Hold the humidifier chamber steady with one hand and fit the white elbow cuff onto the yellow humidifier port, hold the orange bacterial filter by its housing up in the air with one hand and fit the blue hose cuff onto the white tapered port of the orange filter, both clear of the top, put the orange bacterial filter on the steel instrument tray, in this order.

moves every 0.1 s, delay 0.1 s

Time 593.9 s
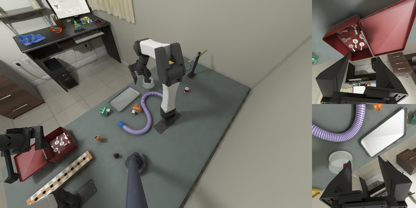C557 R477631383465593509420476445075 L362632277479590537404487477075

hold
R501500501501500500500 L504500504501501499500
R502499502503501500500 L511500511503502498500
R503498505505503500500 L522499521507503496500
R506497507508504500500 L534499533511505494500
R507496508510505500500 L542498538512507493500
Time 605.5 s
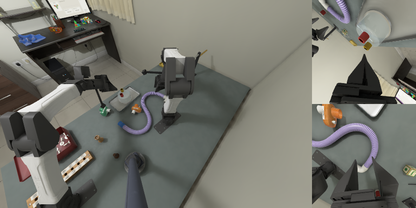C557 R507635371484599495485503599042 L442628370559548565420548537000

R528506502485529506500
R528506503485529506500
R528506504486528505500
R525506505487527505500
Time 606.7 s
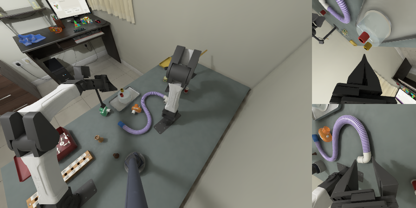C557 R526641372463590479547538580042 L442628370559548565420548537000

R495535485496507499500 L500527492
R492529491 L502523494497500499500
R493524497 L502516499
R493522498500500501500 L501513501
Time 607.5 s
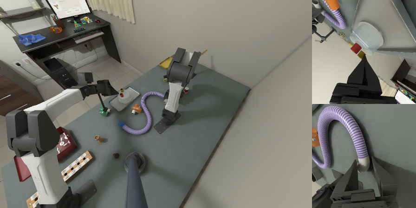C557 R524656367463590479553539575042 L442637368559549564420549536000

hold
hold
hold
R499502498500500501491 L499503500
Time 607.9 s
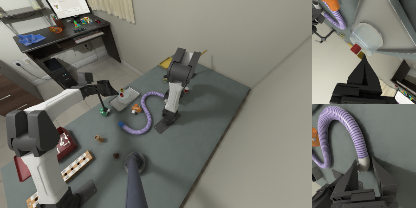C557 R524655367463591479553539575042 L441637368559549564420549536000

R498504497500499502500 L497508500500501499500
R498505497500499502500 L498510499
R499506497 L499510498
hold
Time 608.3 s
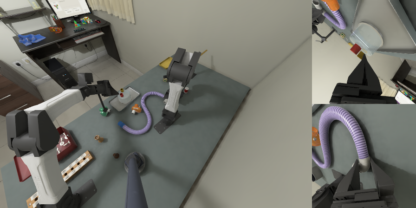C557 R524656367462590479552539576033 L441637368559548564421549537000

hold
hold
R499505497499499501467
hold
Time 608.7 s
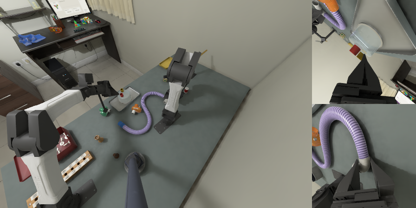C557 R524656367461590479552540576033 L441638368559548564421549536000

R501506497
hold
R501504497 L498509498
R500496497 L497517497497500501500
R500485497 L496525495495499502500
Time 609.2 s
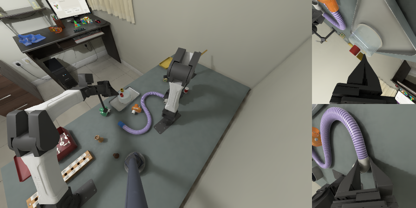C557 R524655367461590479551540576030 L441638368559549564421549536000

R501471498499500499500 L494533491491498503500
R503462501 L492541486488498503500
R504470502 L492542485487498503500
L493542485
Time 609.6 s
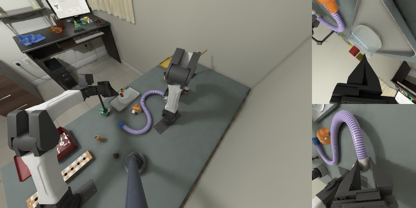C557 R523646367460589478551541575030 L441639368559549564421549536000

R501495499
hold
R501497500501499499500
R498496502503496500500
R495495506506492500500
R488494512511485501500
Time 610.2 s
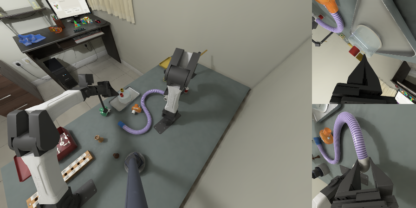C557 R523644367460589478550541576030 L441639368559549564421549536000

R482494518516480503500
R477493520519477504500
R475493520520475505500
R473492519519475505500
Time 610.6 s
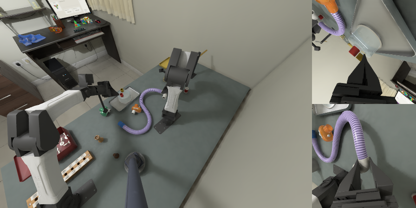C557 R517643371462591483530529591030 L441639368559549564421549536000

R472491518519475505500
R470491516519475506500
R470491514518475507500
R469490513518475507500
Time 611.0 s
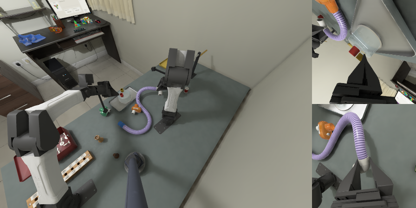C557 R507641377461592492498508600030 L441639368559549564421549536000

R469490512518475507500
R468490508518474507500
R468489505517474507500
R467489503516475508500
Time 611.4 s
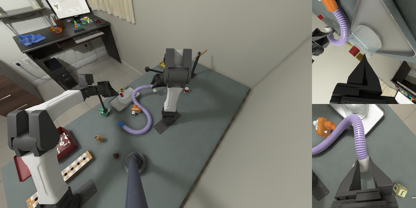C557 R496638380455589499467484593030 L441639368559549564421549536000

R465489501517475508500
R465489499517475508500
R466488498517475509500
R466486497518474510500
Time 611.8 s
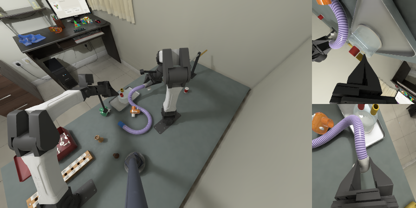C557 R484635380448585501442464573030 L441639368559549564421549536000

R466486496518475510500
R465486493517475509500
R464485490517475510500
R465485488517474510500
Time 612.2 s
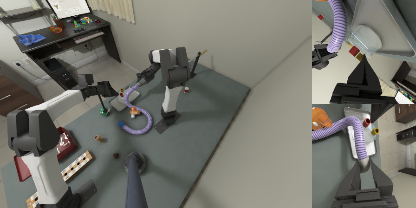C557 R472631378439579501429444543030 L441639368559549564421549536000

R466486487517475511500
R466486486517475511500
R466486484516475512500
R467485484516475512500
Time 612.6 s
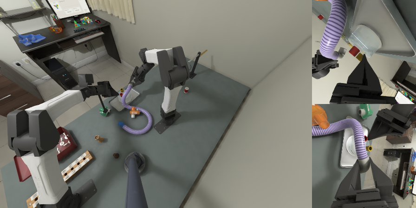C557 R460627373430571496428430506030 L441639368559549564421549536000

R469486484515477512500
R475489485513481510500
R481493488509486508500
R484503491504492504500
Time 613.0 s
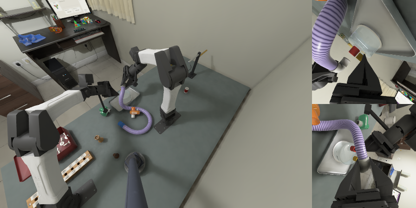C557 R449623367424563488441424474030 L441639368559549564421549536000

R484511493501497501500
R488513495
R495511496
R499508498
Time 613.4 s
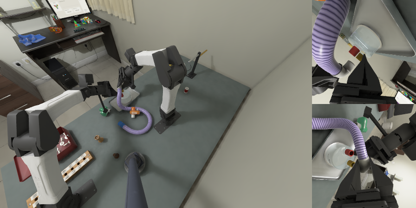C557 R444624364422561486445423467030 L441639368559549564421549536000

hold
hold
hold
R496510496497499501500
R494514494495498503500
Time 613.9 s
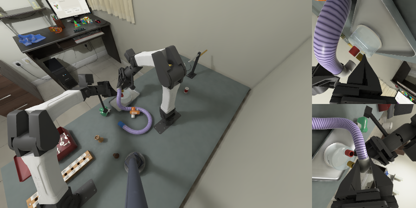C557 R444625364422561486445423467030 L441639368559549564421549536000

R495515494
R497512495
R499509498499499501500
R501509500
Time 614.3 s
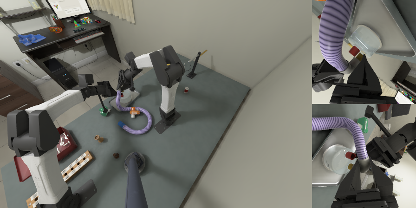C557 R442629364421559484448421469030 L441639368559549564421549536000

R502508506500500499500
R502506511502501499500
R502504514
R501503514500502500500
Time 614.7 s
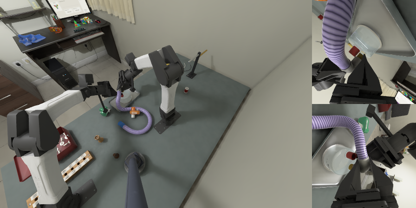C557 R442630365420558484448421468029 L441639368559549564421549536000

R501503512495502501500
R502502512490502502500
R503503511486502502500
R503505509486502502500
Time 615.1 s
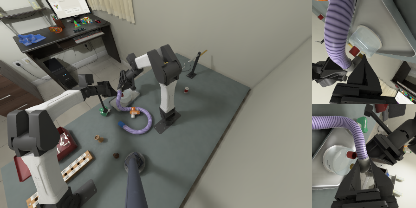C557 R443630366419555479450417475030 L441639368559549564421549536000

R503508506487502500500
R503510504489502498500
R503511503
R503511502
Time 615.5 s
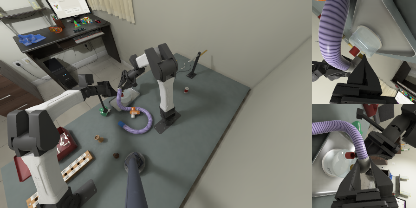C557 R443630367417546470454412490029 L441639368559549564421549536000

hold
hold
hold
hold
R504524501498502488500
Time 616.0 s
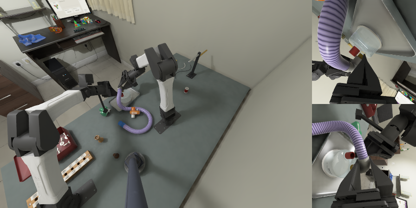C557 R444630367416546470455411491029 L441639368559549564421549536000

R507536500498503483500
R514548500499508484500
R520558499498513486500
R522567499493513481500
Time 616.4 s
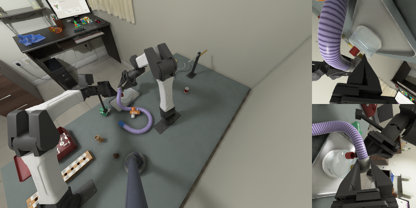C557 R443631368417547470453412492029 L441639368559549564421549536000

R523572501487512473500
R525577500489508468500
R527582496495504464500
R530587493500502462500
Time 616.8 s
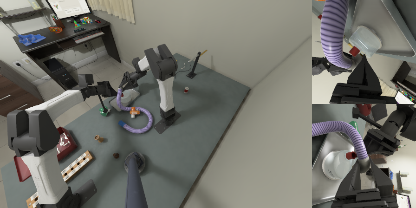C557 R444633368413541471457409500029 L441639368559549564421549536000

R534591494503500460500
R535592495505495461500
R537592498507490461500
R538590501509486462500
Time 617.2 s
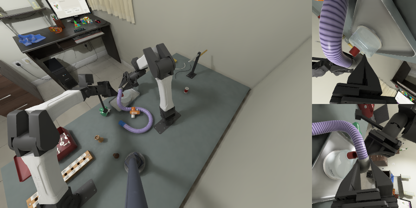C557 R444634368417543465456410495029 L441639368559549564421549536000

R539590503511483463500
R539590505513480466500
R539589507514478469500
R539588509516475471500
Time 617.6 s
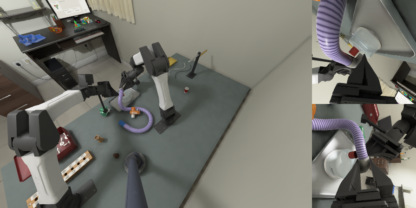C557 R445636368424545453456411485029 L441639367559549564421549536000

R538588509518475472500
R537587507518485472500
R536586505517497470500
R536585502515506468500
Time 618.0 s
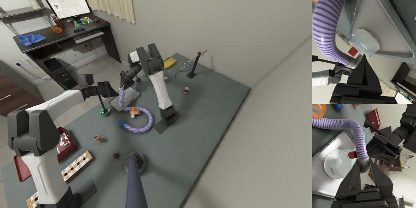C557 R446636369431544443459411480029 L441640367559550563421550536000

R535584500513510467500
R532580499510511468500
R529576498508510469500
R527571497505511469500
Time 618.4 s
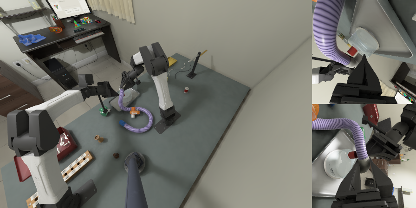C557 R446635368423544454456411487029 L441640367559550563421550535000

R524566497504512471500
R519556497502511475500
R515545499501510480500
R508532502502507485500
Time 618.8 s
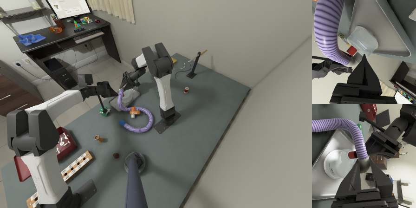C557 R445634368418543462457410492029 L440640367559550563420550535000

R503519504503504490500
R501507505503502495500
R499497504504501500500
R497491504504501502500
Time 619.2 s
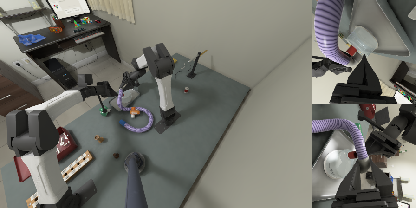C557 R445633368416541464458409493029 L440640367559550564420549535000

R495487504504500503500
R495487504504500504500
R496489504504500503500
R498498502503501500500
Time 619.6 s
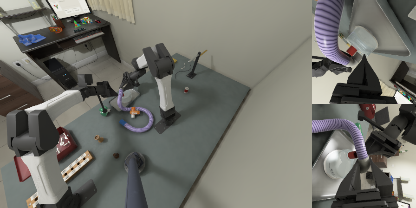C557 R445633368416541464458409493029 L440640367559550564420549535000

R500508500502501496500
R501509500
R501509500502501496500
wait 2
L495516490494499502500
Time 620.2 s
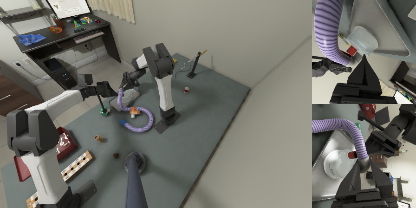C557 R444633368416541464458410493029 L440640367559550564420549535000

R501507500 L494494494498500500500
R500497502501500499500 L494480493500501500500
R499486503501500502500 L494470492
R499475503 L493466491502499502500
R500469504 L494467490504497504500
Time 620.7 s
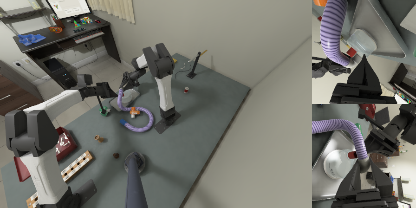C557 R445632368416541464458410494029 L439639365559553561421551533000

R507473509502502503500 L492473482503494507500
R515482516502504503500 L489484472500492509510
R528490526501508502500 L490494467497491510507
R537492534501511502500 L494500468496493509519
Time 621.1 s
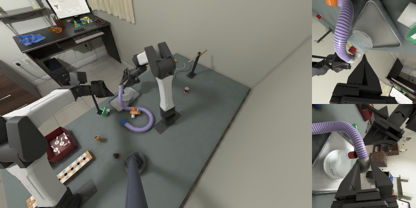C557 R448628371416542466457410495029 L436631359551555566415545528000

R544495539500512502500 L498502473496495507500
R545497541500513502500 L499501480497496505516
R546498541499513503500 L500499485499497504500
R545497540499513503500 L500497487499497503512
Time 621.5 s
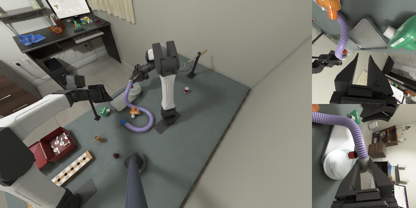C557 R464628384412544480456410500029 L434632350540563567409538519033

R544497540499514503500 L500496486499497503500
R541497538499514504500 L499495485499497504503
R533496532499511504500 L497495477499495506500
R523495524499508504500 L495495469498493508500
